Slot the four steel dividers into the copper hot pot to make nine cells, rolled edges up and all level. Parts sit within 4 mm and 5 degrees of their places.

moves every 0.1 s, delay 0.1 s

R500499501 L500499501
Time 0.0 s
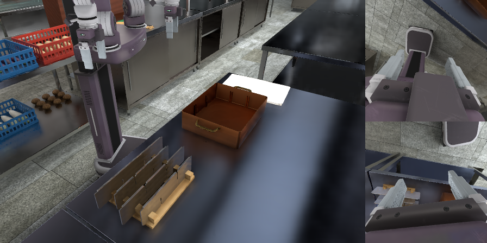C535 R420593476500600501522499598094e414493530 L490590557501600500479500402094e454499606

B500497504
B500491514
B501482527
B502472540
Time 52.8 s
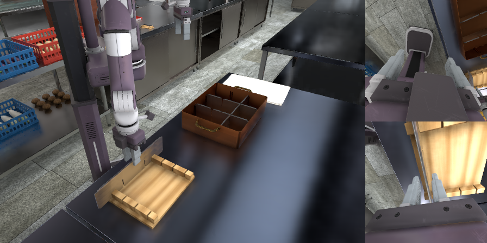C535 R459653403499600500583501445023e455532433 L502590551501600500538500407094e444499571

R500520501
R500518501
R500514500
R499507501
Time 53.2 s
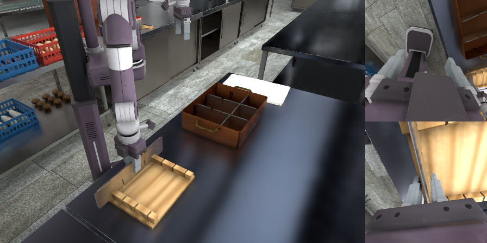C535 R459661403499600500583501445023e456538430 L502590551501600500538500407094e444499571

R500501501
hold
R500499500500500500477
R499499500
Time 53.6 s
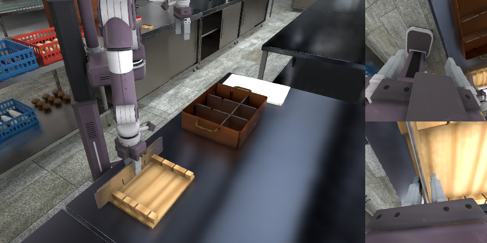C535 R459661403499600500583500445023e456539430 L502590551501600500538500407094e444499571

hold
hold
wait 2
R500490501
R500480501
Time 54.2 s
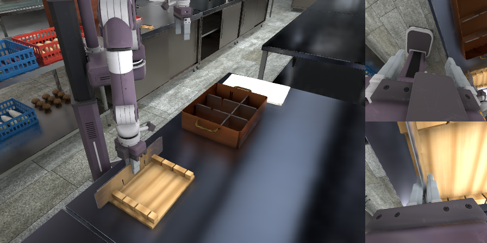C535 R459661403499600500583501445010e456538430 L502590551501600500538500407094e444499571

R500468501
R499457502
R500449501
R502447502
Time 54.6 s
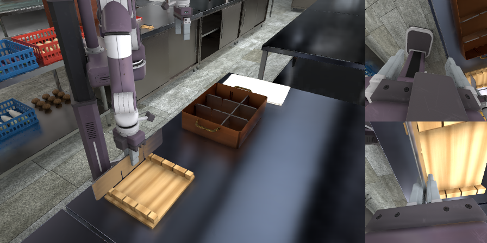C535 R459646403500600500583500445010e455525438 L502590551501600500538500407094e444499571

R510450508
R520455514
R532468522
R541482527
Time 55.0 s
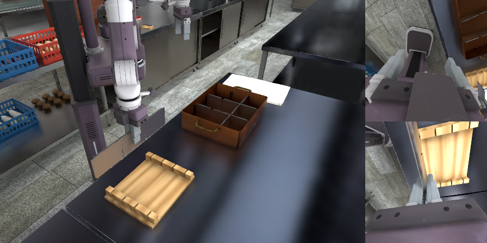C535 R466626407499600499583500444010e458512451 L502590551501600500538500407094e444499571

R545492530
R546496531
R544497531
R543497533
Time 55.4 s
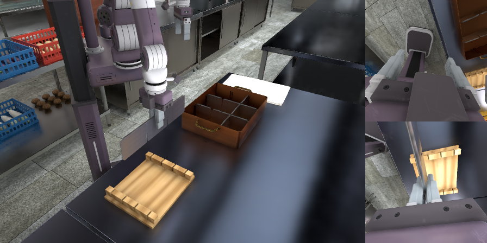C535 R483624418498600499583501444010e465510457 L502590551501600500538500407094e444499571

R542497536501500498500
R540497538
R537496540
R535496542
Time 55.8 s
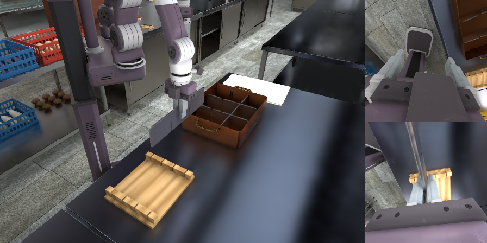C535 R503623435499600500583500444010e476509467 L502590551501600500538500407094e444499571

R533497545
R531497546
R530497547
R528497546
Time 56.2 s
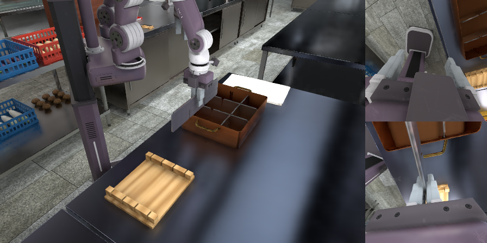C535 R518623454499600499583500444010e483509476 L502590551501600500538500407094e444499571

R526496548
R525496549
R523497549
R522496550
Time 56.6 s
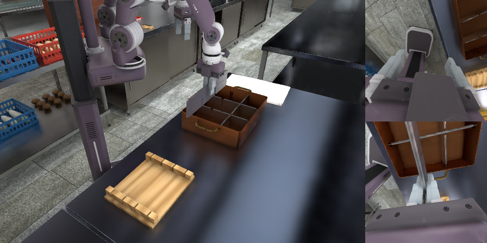C535 R528622472499600499583500444010e487510484 L502590551500600500538500407094e444499571

R520496549501499499500
R519497545
R514497535
R509497524
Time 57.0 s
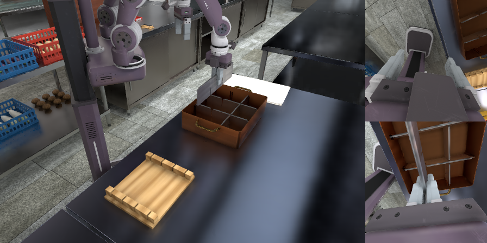C535 R539622494500600499583500445010e493512495 L502590552500600500538500407094e444499571

R504497512
hold
hold
hold
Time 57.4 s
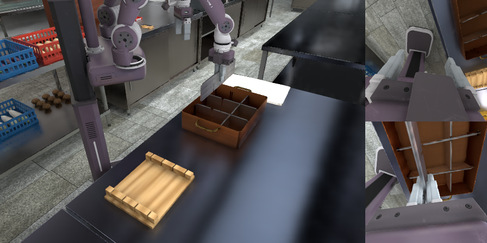C535 R541622498500600500584500445010e494512497 L502590551500600500538500407094e444499571

hold
hold
R499504502501500500500
R500511503502501499500
R501515504502501499500
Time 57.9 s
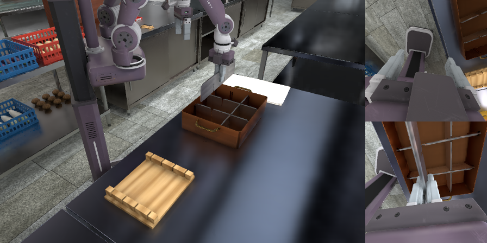C535 R541624499500600501583501445010e495514497 L502590551500600500538500407094e444499571

R501516505502500500500
R500518504502500500500
R499519502
R498518501
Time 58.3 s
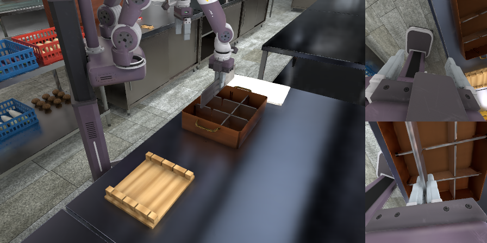C535 R542633500500600504583502444010e501520497 L502590551500600500538500407094e444499571

R499514501
R499511500
R498508500
R498504500
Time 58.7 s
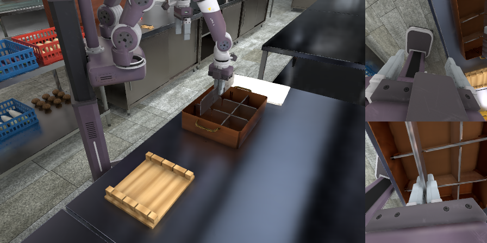C535 R542640500500600504583502444010e504524497 L502590551500600500538500407094e444499571

R498501500
R498501499
R497501499499500500500
R498501499498500501500
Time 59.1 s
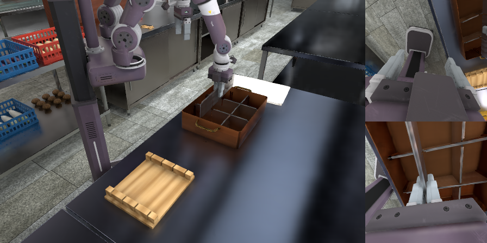C535 R542642500500600504583502444010e505525497 L502590551500600500538500407094e444499571

R499501500498500501500
R499501501498500501500
R499502501
R499504502499500500500
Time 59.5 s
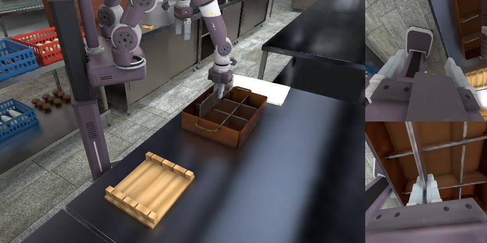C535 R541644500498600501583502444010e506527498 L502590551500600500538500407094e444499571

R499505502499500500500
R499507502
R499509501
R499511501500500500500
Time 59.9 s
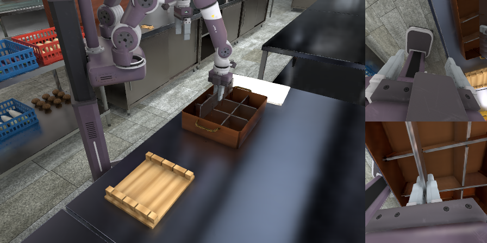C535 R542648500498600500583502444010e508530498 L502590551500600500538500407094e444499571

R499511501
R499511501
R499512501
R500512501
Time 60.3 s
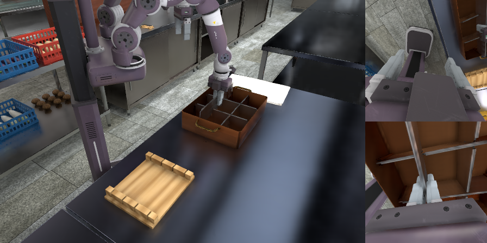C535 R542654500498600500583502444010e511535498 L502590551501600500538500407094e444499571

R499512501
R499512501
R499511501
R499508501
